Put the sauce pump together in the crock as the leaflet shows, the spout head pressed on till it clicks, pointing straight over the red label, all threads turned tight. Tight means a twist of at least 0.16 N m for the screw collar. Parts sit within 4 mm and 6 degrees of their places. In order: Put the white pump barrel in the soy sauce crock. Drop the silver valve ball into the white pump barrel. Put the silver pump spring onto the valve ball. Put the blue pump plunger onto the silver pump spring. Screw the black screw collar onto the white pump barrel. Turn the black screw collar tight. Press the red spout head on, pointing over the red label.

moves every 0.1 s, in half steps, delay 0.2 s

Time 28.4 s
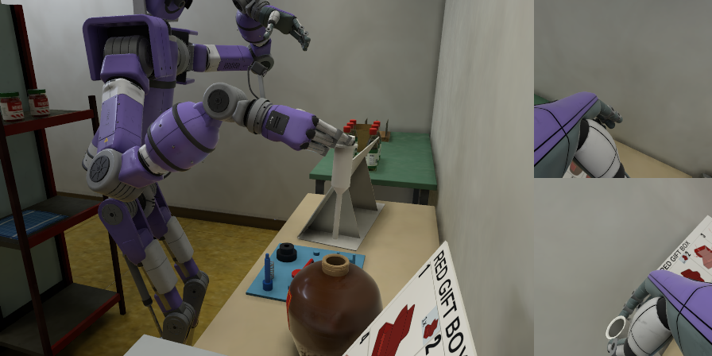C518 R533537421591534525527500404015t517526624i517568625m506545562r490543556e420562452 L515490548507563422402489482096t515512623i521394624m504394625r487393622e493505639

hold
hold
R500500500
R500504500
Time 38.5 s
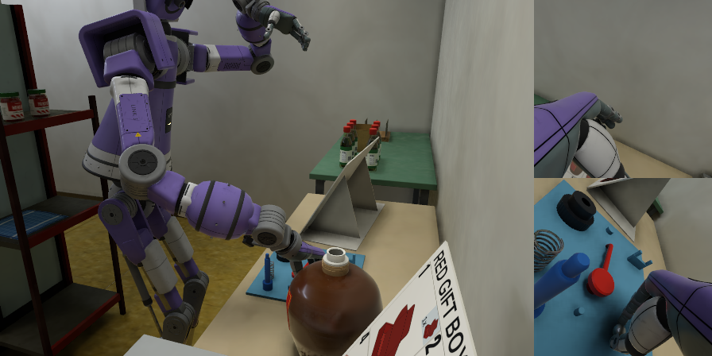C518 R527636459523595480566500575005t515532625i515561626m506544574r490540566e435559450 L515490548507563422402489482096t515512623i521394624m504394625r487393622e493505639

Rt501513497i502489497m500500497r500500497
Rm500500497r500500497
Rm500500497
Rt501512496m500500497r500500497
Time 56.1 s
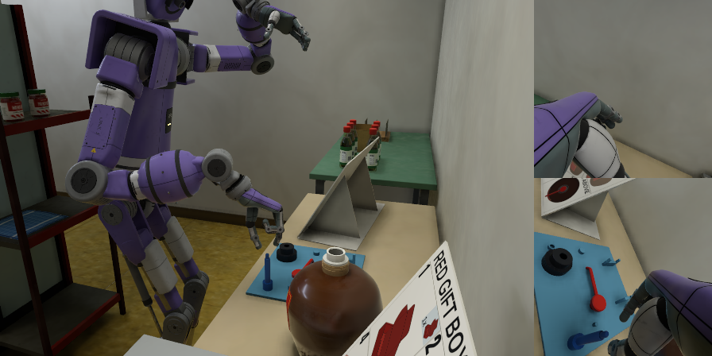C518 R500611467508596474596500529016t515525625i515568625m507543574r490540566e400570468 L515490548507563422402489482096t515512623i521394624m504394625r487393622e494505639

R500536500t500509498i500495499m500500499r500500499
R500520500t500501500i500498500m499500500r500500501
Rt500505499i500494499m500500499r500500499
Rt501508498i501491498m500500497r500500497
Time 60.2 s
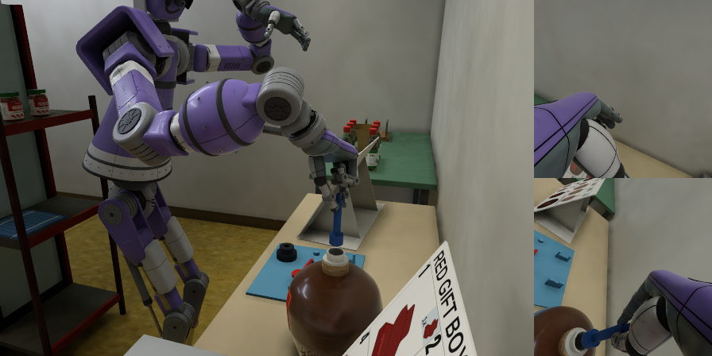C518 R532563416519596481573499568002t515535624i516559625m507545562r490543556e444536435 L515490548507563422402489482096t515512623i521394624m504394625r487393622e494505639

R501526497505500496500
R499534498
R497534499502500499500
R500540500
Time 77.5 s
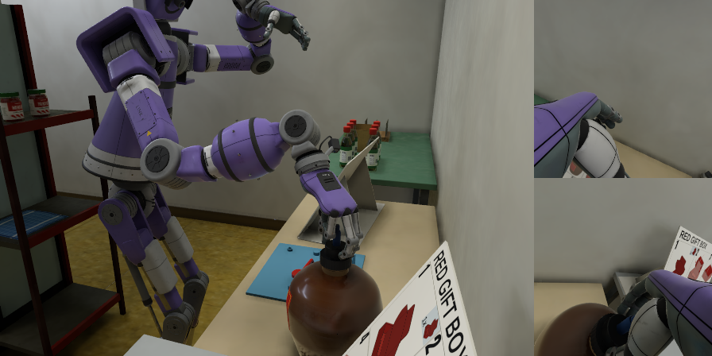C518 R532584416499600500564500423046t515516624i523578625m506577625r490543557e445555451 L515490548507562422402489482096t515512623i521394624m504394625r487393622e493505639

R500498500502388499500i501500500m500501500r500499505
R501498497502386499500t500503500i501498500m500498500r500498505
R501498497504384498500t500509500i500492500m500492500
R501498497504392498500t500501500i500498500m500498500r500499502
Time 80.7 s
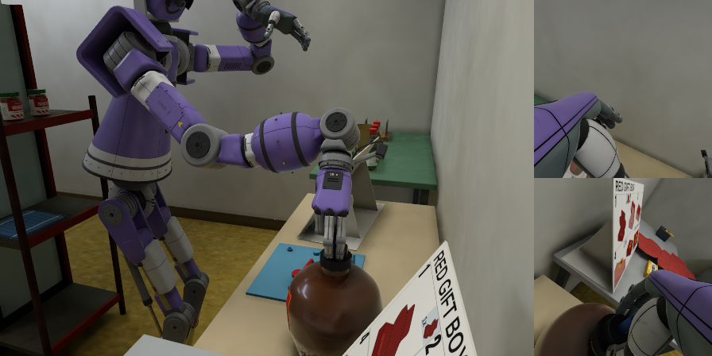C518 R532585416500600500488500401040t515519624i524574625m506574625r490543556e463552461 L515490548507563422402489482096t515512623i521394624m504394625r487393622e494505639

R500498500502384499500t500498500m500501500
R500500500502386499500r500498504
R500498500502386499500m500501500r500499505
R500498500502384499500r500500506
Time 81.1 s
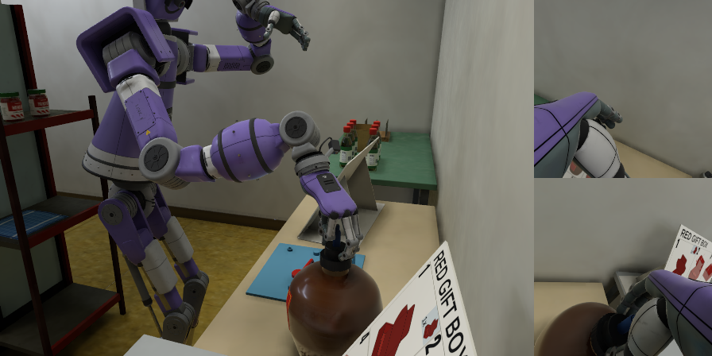C518 R532585416499600500564500423045t515516624i524577625m506576625r490542556e445555450 L515490548507562422402489482096t515512623i521394624m504394625r487393622e493505639

R500498500502386499500r500499506
R501498497504386498500t500503500i500497500m500498500r500499506
R501498497504386498500t500509500i500492500m500492500
R501498497503392497500t500502500i500499500m500499500
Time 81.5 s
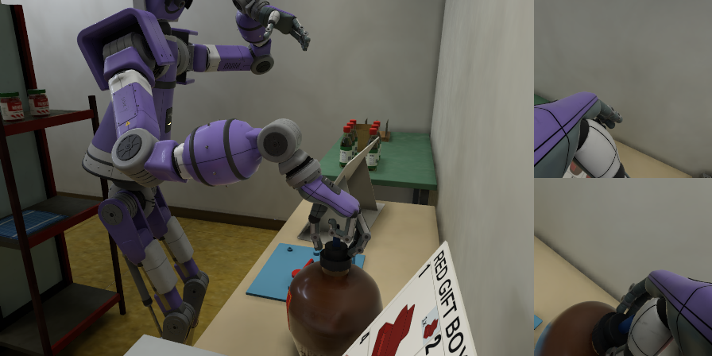C518 R532585416498600499600502493045t515516624i524576625m506577625r490541564e440547441 L515490548507562422402489482096t515512623i521394624m504394625r487393622e493505639

R502498499503434497500t501507499i499497500m500498500r500500499
Rt501512498i499495499m500497499r500500497
R499500503500498500500t501518496i499492498m500493498
R501502502500512500500t501516496r500500497
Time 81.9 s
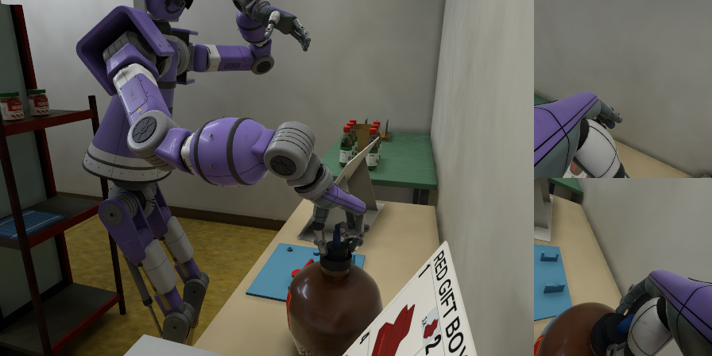C518 R532585416500600500591500542037t515521624i524573625m506573625r490541565e449540440 L515490548507563422402489482096t515512623i521394624m504394625r487393622e494505639

R502502499500548500500t501518496i499490498m500491498r500500497
R500502500498584501500t502517496
R500502500498604501500t502518496r500500497e445544508
R500502500499610498500r500501497
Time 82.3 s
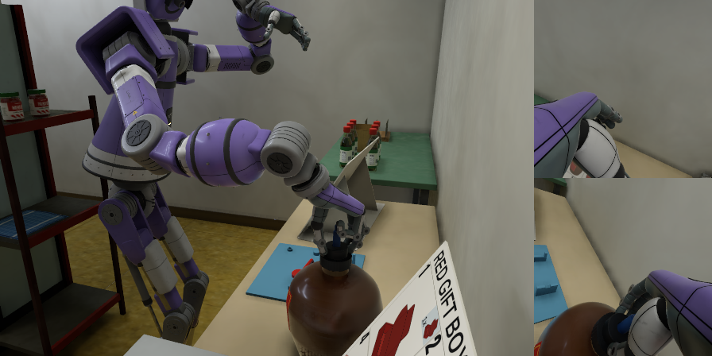C518 R532585416499600500599501513034t514522624i524572625m506572625r490541561e442544439 L515490548507563422402489482096t515512623i521394624m504394625r487393622e493505639

R502502499499614498500
R502502499499616498500t503518496r500501497
R502502499500616500500
R500502500498618501500
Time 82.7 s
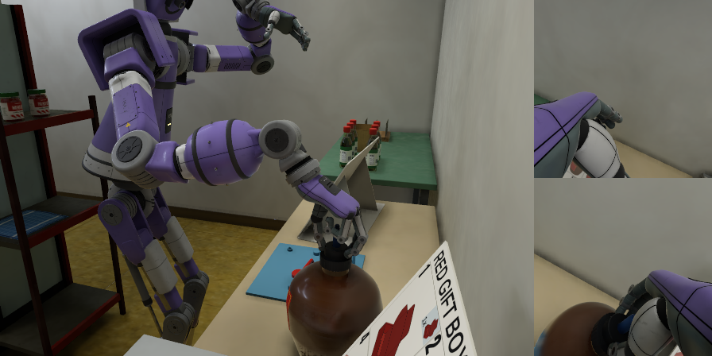C518 R532585416500600501580500440034t514522624i524571625m506572625r490542558e440552445 L515490548507563422402489482096t515512623i521394624m504394625r487393622e494505639

R500502500498616501500r500501499
R500502500498618501500
R502502499499618503500
R500502500499616503500
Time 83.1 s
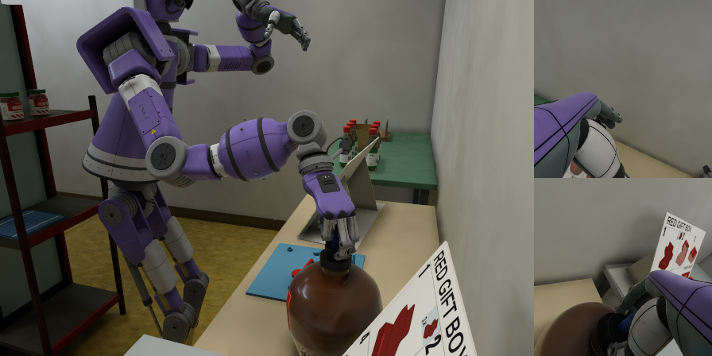C518 R532585416501600501510501401034t515522624i524571625m506571625r490543556e457554456 L515490548507563422402489482096t515512623i521394624m504394625r487393622e494505639

R500502500499580503500
R500502500499534503500
R498502501499508503500
Rt505519496
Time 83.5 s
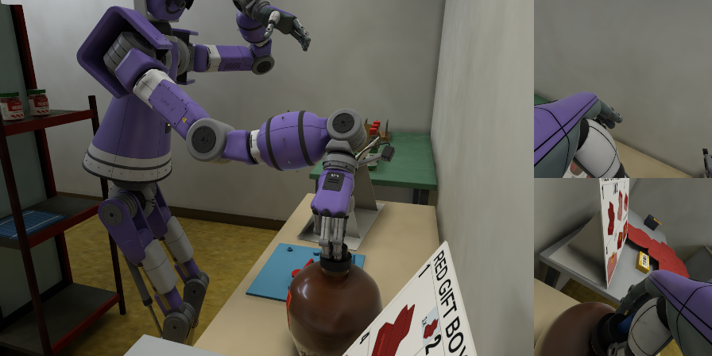C518 R532585416500600500456501410034t514522624i524571625m506572625r490543556e472545464 L515490548507563422402489482096t515512623i521394624m504394625r487393622e494505639

Rt504516497i499493499m500494498
R500500500500498500500t501507499i499497500m500497500
R499500498500494500500t499500500i500500499m500501500
R499500498500494500500t499499500i500501500m500501500
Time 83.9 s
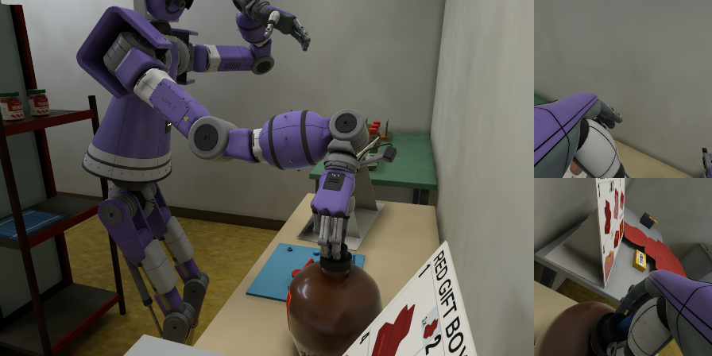C518 R532585416500600500456500410035t516522624i524572625m506572625r490543556e472545464 L515490548507563422402489482096t515512623i521394624m504394625r487393622e494505639

R500500500500490500500t499498500i500501500m500502500
R502500499500458500500t499498500i500502500m500502500
R501500497500418500500t499496500i500504500m500504500e422546463
R499500498500394500500i500503500
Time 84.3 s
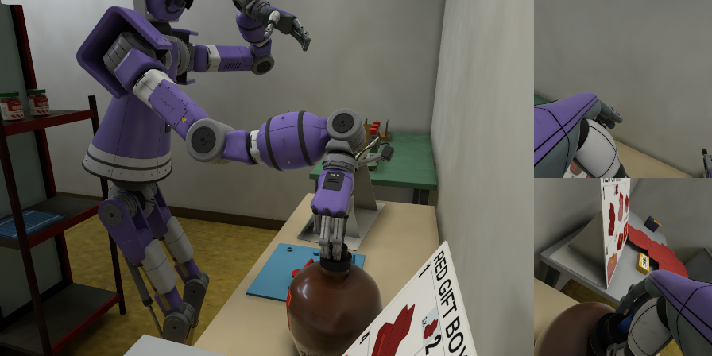C518 R532585416500600500468500405040t515519625i524574625m506574625r490543556e469548463 L515490548507563422402489482096t515512623i521394624m504394625r487393622e494505639

R498498501502384499500r500500501
R500500500502384499500r500498504
R500498500502384499500r500498506
R500498500502386499500t501500500r500498507e428476441
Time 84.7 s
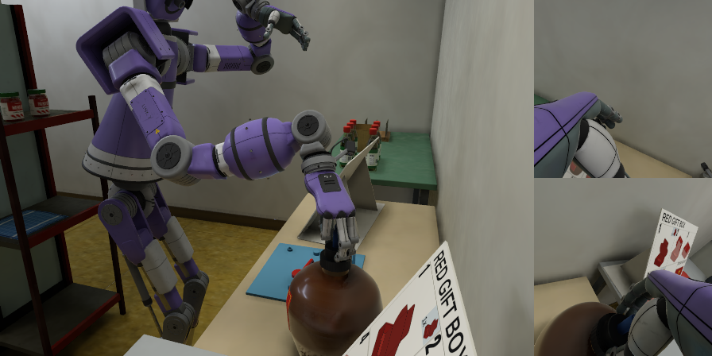C518 R532585416499600500544500410046t514516625i524577625m506577625r490542557e449555452 L515490548507562422402489482096t515512623i521394624m504394625r487393622e494505639

R500498500501384497500i500501500r500499506
R499498498501386497500
R501498497504390498500t500502500i500499500m500499500r500500502
R501496497504390498500t500507500i500493500m500493500r500500501
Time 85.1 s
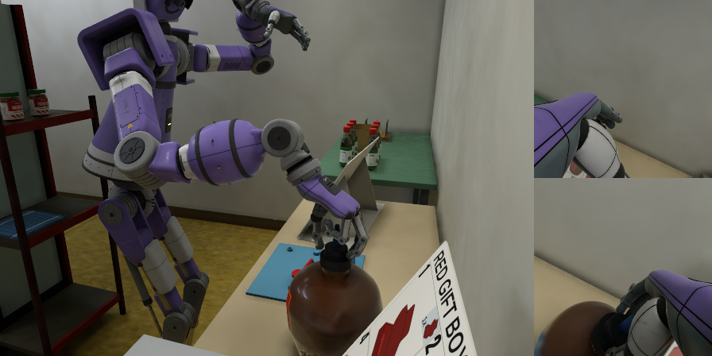C518 R532585416499600499595501469046t515516625i524577625m506577625r490540565e438549442 L515490548507562422402489482096t515512623i521394624m504394625r487393622e494505639

R501498497504392498500t500505500i500495500m500495500
R502498499501420497500t500507499i499497500m500497499r500500499
R503500501501460497500t500501500m500499500r500500501
R500500500500494500500t500508498i499496499m500496499r500500499
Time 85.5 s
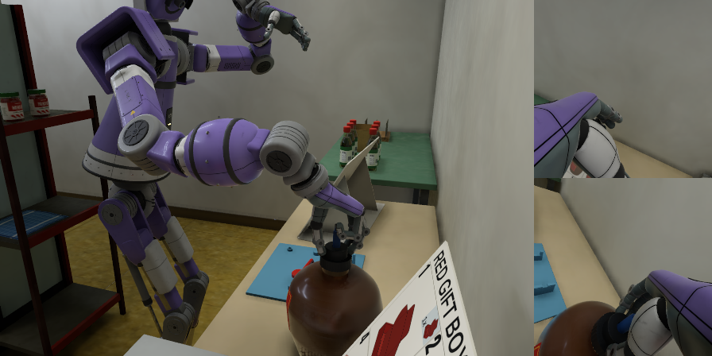C518 R532585416500600500592500539038t515520625i524573625m506573625r490540566e448540439 L515490548507563422402489482096t515512623i521394624m504394625r487393622e494505639

R500500500500504500500t500514497i500493499m500494499r500500497
R500502500500532500500r500500497
R501502502500570500500m500494498r500500497e448540505
R501502502500598500500t501514497i499494499r500500497e449556517
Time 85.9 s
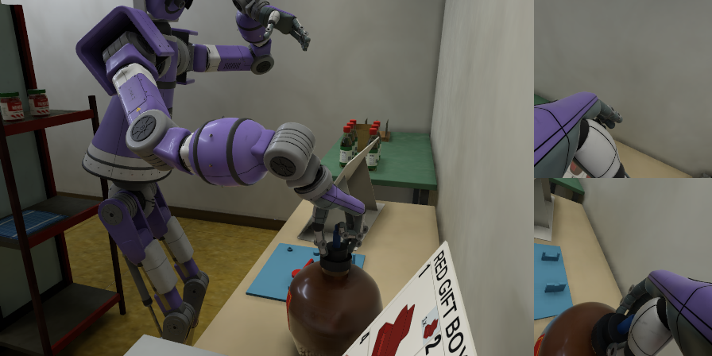C518 R532585416500600500594500535035t515522624i524572625m506571625r490540563e446541439 L515490548507563422402489482096t515512623i521394624m504394625r487393622e494505639

R500502500500610500500t502516497i499493499m500493498
R500502500500614500500t503518496i499492498m499492497r500500497
R500502500498616501500r500501497e519542544
R502502499497614499500t503518496i499491498
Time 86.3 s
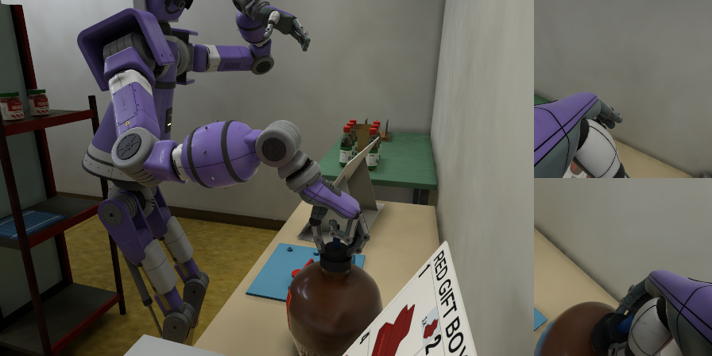C518 R532585416499600501593501463035t514522624i524572625m506572625r490540560e439550443 L515490548507563422402489482096t515512623i521394624m504394625r487393622e494505639

R502502499498618501500m500492498r500501498
R502502499498616501500
R500502500498616501500t503518496r500501498
R500502500498616501500
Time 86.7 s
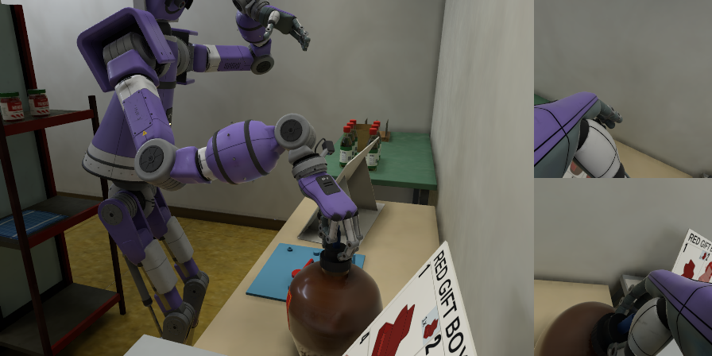C518 R532585416500600501537501407034t514522624i524571625m506571625r490541557e451556454 L515490548507563422402489482096t515512623i521394624m504394625r487393622e494505639

R500502500499616503500
R500502500499596503500
R501502502499554503500
hold
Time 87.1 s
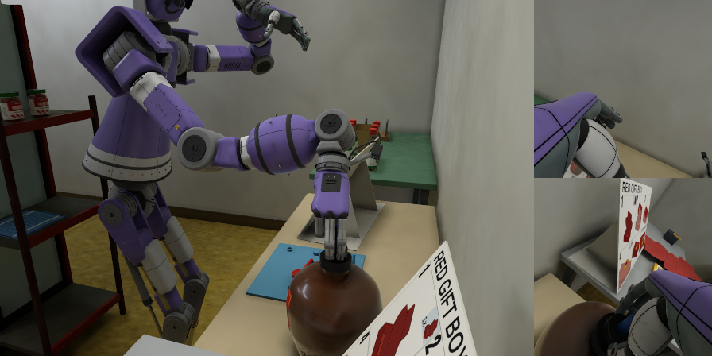C518 R532585416501600501462501408034t514522624i524571625m506571625r490542556e471547465 L515490548507563422402489482096t515512623i521394624m504394625r487393622e494505639

hold
hold
R500500500498496501500t502510498i499496499m500496499
R500500500500494500500t500501500i500499500m500499500
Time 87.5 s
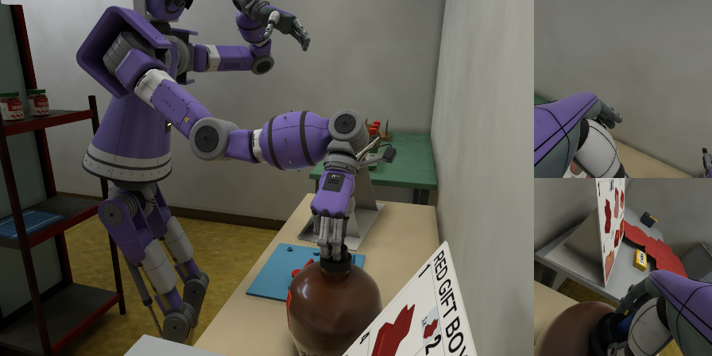C518 R532585416500600500455500411034t515522624i524571625m506571625r490542556e473545465 L515490548507563422402489482096t515512623i521394624m504394625r487393622e494505639

R499500498500494500500t500499500i500501500m500501500
R499498498500486500500t499498500i500501500m500502500
R502500499500450500500t499498500i500502500m500502500e452532479
R502500499500412500500t499498500i500503500m500503500
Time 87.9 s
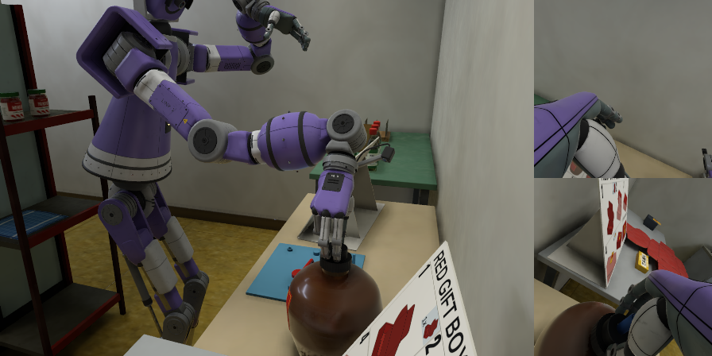C518 R532585416500600500460500408038t515520625i524573625m506572625r490542556e471547465 L515490548507563422402489482096t515512623i521394624m504394625r487393622e494505639

R499500498500390500500t500497500i500503500m500504500
R498500501500386500500t500497500m500503500r500499502
R500498500500384500500r500499504
R500498500502386499500i500501500r500499505
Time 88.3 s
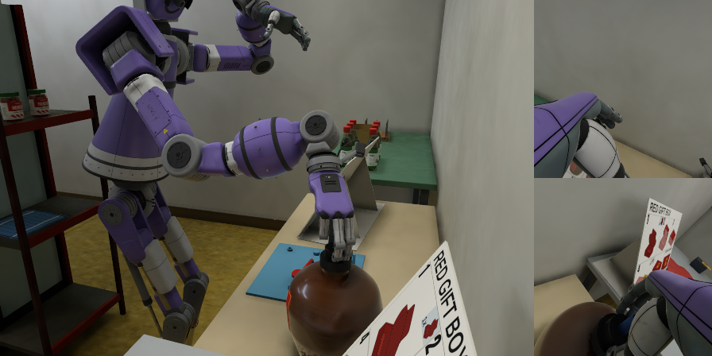C518 R532585416500600500529500404045t514517624i524576625m506577625r490542556e453556456 L515490548507562422402489482096t515512623i521394624m504394625r487393622e493505639

R499498498502386499500r500499506
R499498498502384499500t501500500r500499506
R499498498502384499500
R501498497504384498500t501503500i499497500m500497500r500500503
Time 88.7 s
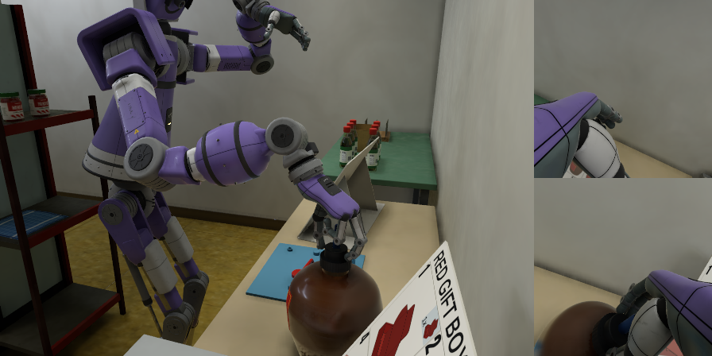C518 R532586416499600499589501455046t514516624i524577625m506577625r490540563e440552445 L515490548507562422402489482096t515512623i521394624m504394625r487393622e493505639

R501496497504384498500t500509500i499492500m500492500
R501496497503394497500t500503500i499499500m500499500
R502498499503434497500t500508499i500497500m500497499r500500499
Rt501513497i500494499m500495498r500500497
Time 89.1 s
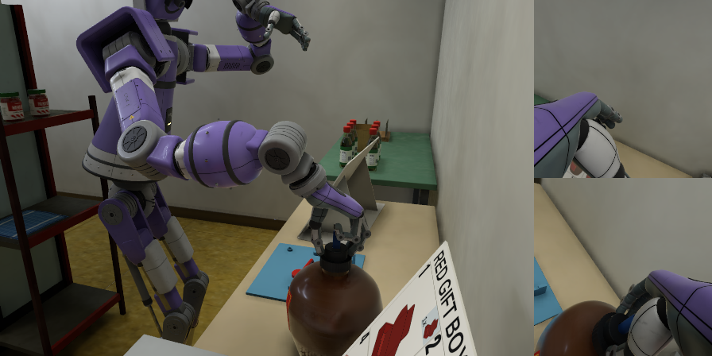C518 R532585416499600499595501532037t515521625i523573626m506573626r490540566e446542440 L515490548507563422402489482096t515512623i521394624m504394625r487393622e493505639

R498500501500500500500t501518496i499492499m500492498
R500500500500512500500r500500497
R502500499500546500500t501515497i499493498m500492498r500500497
R502502499498584501500t501512498i500494499m500494499
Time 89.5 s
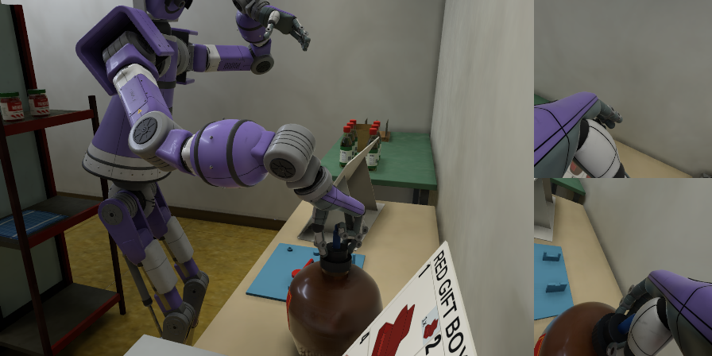C518 R532585416500600500592500540035t515522624i523572625m506572625r490540563e448541440 L515490547507563422402489482096t515512623i521394624m504394625r487393622e493505639

R500502500498606501500t501514497m500493498r500500497
R500502500499610498500t501517496i499493499m500492498r500501497e470542521
R500502500501614497500t501518495i499492498m500491497
R500502500500616500500t501518496r500501497
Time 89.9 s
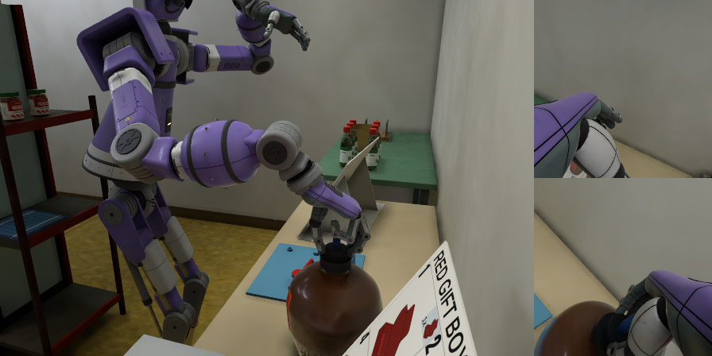C518 R532586416499600500597501475035t515522624i524571625m506572625r490541559e439548442 L515490548507563422402489482096t515512623i521394624m504394625r487393622e493505639

R502502499500614500500r500501498
R502502499500614500500
R500502500498618501500
R500502500499616503500t502518496r500501499
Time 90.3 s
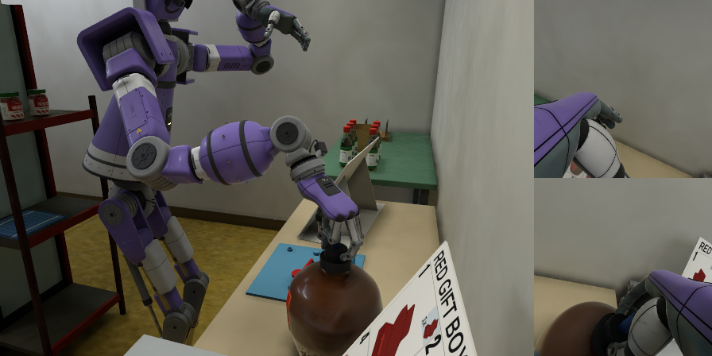C518 R532586416501600501548500413035t515522624i524571625m507572625r490542557e447555452 L515490548507563422402489482096t515512623i521394624m504394625r487393622e493505639

R500502500499616503500
R500502500501614502500
R498502501499580503500
R499500503499536503500
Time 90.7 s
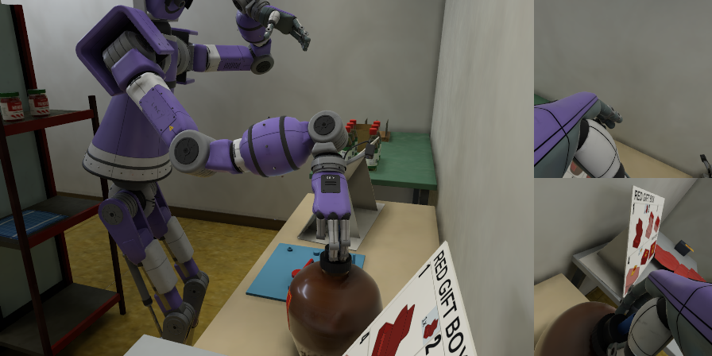C518 R532586416501600500470501405034t515522624i524570625m507572625r490543556e468549463 L515490548507563422402489482096t515512623i521394624m504394625r487393622e493505639

Rt504518496
hold
R498500501501500502500
hold
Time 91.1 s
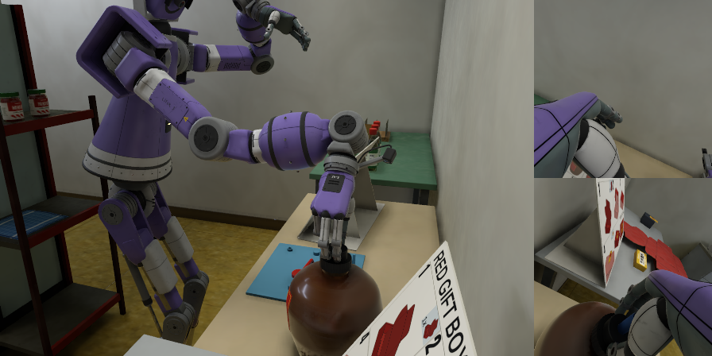C518 R532586416501600500455500411035t516522624i524571625m507572625r490543556e472545465 L515490547507563422402489482096t515512623i521394624m504394625r487393622e493505639

Rt501511498i499496499m499495499
R500500500500496500500t500502500i500499500m500499500
R500500500500494500500t500499500i500501500m500501500
R500498500500492500500t500498500i500501500m501501500
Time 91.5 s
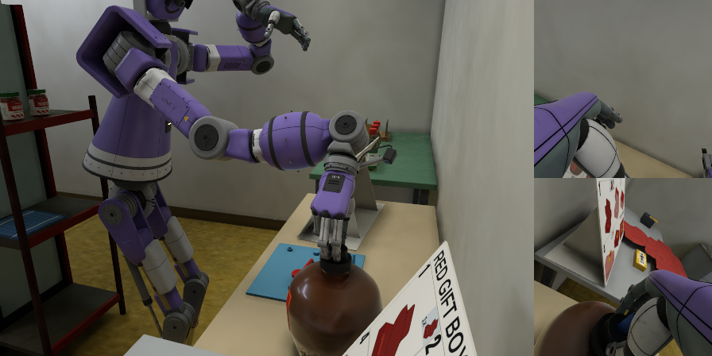C518 R532586416500600500456500410036t517521624i524572625m506572625r490543556e472545465 L515490548507563422402489482096t515512623i521394624m504394625r487393622e493505639

R500498500500476500500t499498500i500502500m500502500
R501500497500438500500t499498500i500502500m500503500
R499500498500404500500t499497500i500503500m500504500e410552455
R497500499500388500500t500497500m500502500r500500501
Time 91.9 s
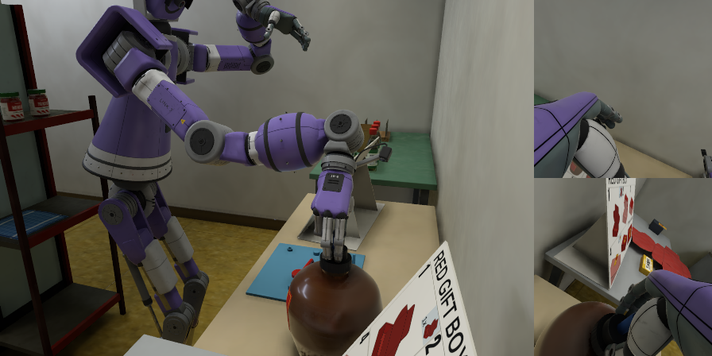C518 R532586416500600500475500403040t516519625i524574625m507574625r490543556e467550463 L515490548507563422402489482096t515512623i521394624m504394625r487393622e493505639

R498500501502384499500t500498500r500499503
R500498500502386499500t499499500i500501500r500499505
R502498499502386499500m500501500r500499505
R502498499502384499500i499501500r500499506
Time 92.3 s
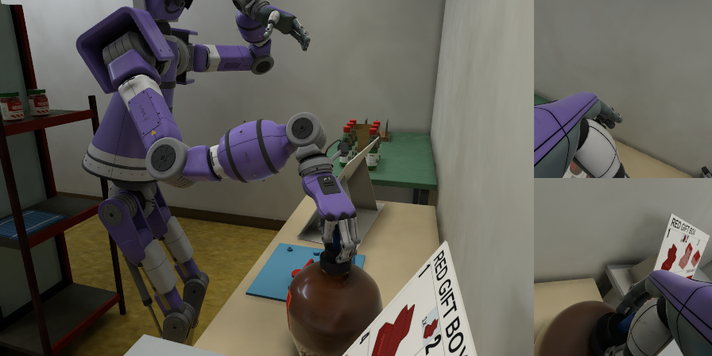C518 R532586416499600500552500415045t516516625i524576625m507577625r490542558e447555452 L515490548507562422402489482096t515512623i521394624m504394625r487393622e493505639

R500498500501384497500r500499505
R499498498503388497500r500499504
R500498496504390498500t500505500i500496500m500496500
R500498496504390498500t500510500i500491500m500491500
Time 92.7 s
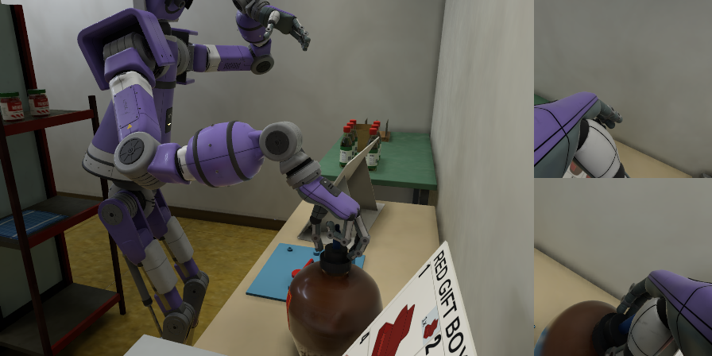C518 R532586416499600499598501479046t515516625i523577625m507578625r490541565e439549442 L515490548507562422402489482096t515512623i521394624m504394625r487393622e493505639

R501498497501404497500t500504499i500499500m500499500
R502498499501442497500t500501500i500501500m499500500
R501498502502480499500t500506498i500497499m500498499
R501500502502500499500t501513498i500493499m500493499r500500497
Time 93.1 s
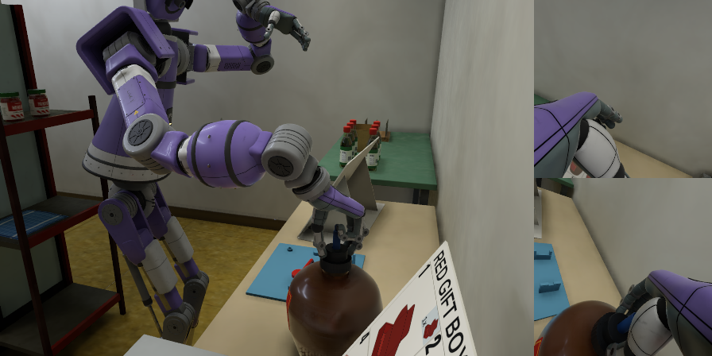C518 R532586415500600500591500541039t515520624i524574625m507574625r490541566e448540440 L515490548507563422402489482096t515512623i521394624m504394625r487393622e494505639

R500500500500516500500t501519496i499490499m500491498
R500502500500550500500r500500497
R500502500498586501500t502519496m499492498r500500497
R500502500500604500500
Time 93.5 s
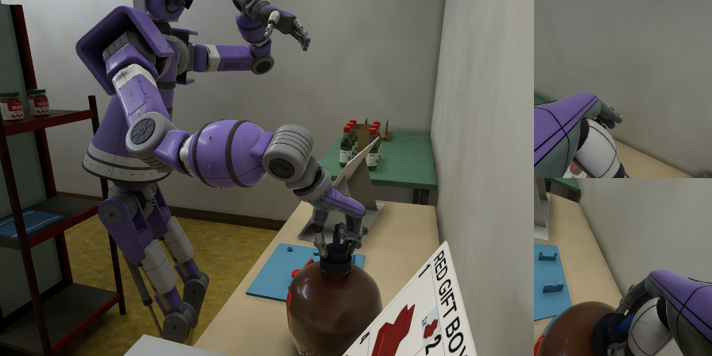C518 R532586416500600500596500529035t515522624i524572625m507572625r490541563e445542440 L515490548507563422402489482096t515512623i521394624m504394625r487393622e494505639

R500502500500608500500i499491498r500500497e473538518
R502502499500608500500t506518496r500501497
R502502499499598498500
R502500499497562499500t507518496m500492497r500501497
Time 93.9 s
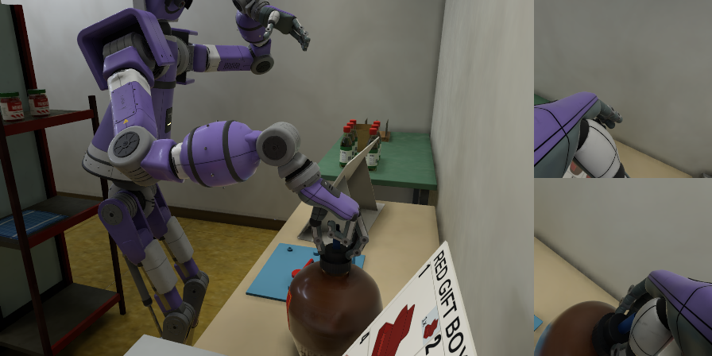C518 R532586416500600501590501456034t512523624i524571625m506572625r490541559e438550442 L515490548507563422402489482096t515512623i521394624m504394625r487393622e494505639

Rt511518496
hold
R503500501500502500500t514518496r500501499
hold
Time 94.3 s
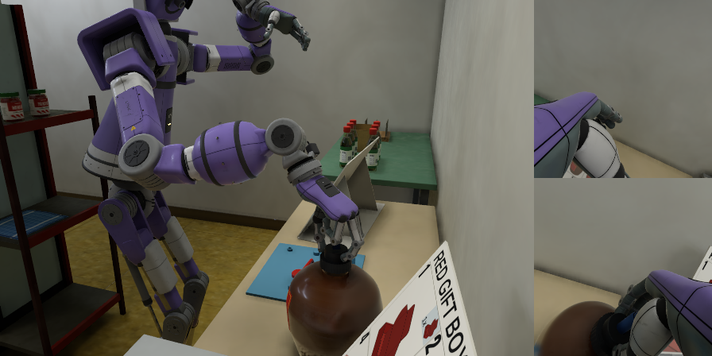C518 R532586416500600500575500434033t509523624i525571625m506571625r490542556e441552446 L515490548507563422402489482096t515512623i521394624m504394625r487393622e494505639

Rt515519496i497491498m500493498
R502500499500504500500t512524493i497489497m500490497
R502500499500520500500t510533489i497484496m500486495
R502500499500532500500t509534488
R502500499500526500500t510535487i497482495m500484494
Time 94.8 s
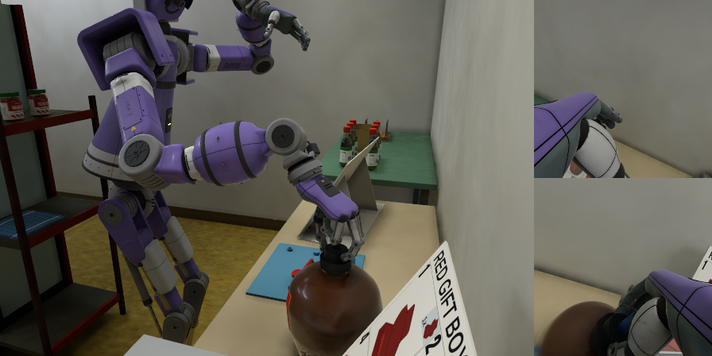C518 R532586416501600500574499432034t514522624i525571625m506571625r490543556e441553446 L515490548507563422402489482096t515512623i521394624m504394625r487393622e494505639

Rt513536487i496483495
hold
hold
R499502498501528502500t516534487
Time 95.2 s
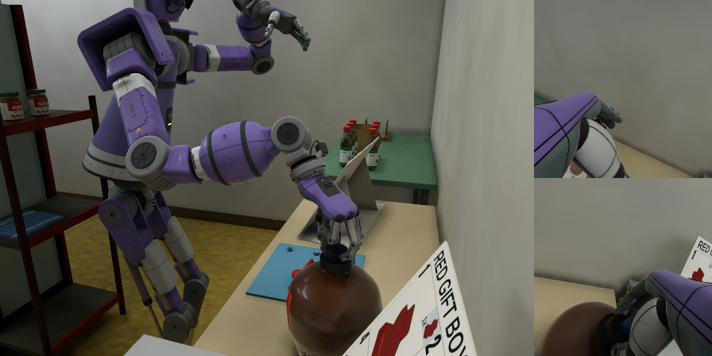C518 R532586416501600500564500423033t511523624i525570625m507571625r490543556e443554448 L515490548507563422402489482096t515512623i521394624m504394625r487393622e494505639

R499502498501548502500
R501500502500540500500t516533488i497484495m498486495
hold
Rt520532489i497485496
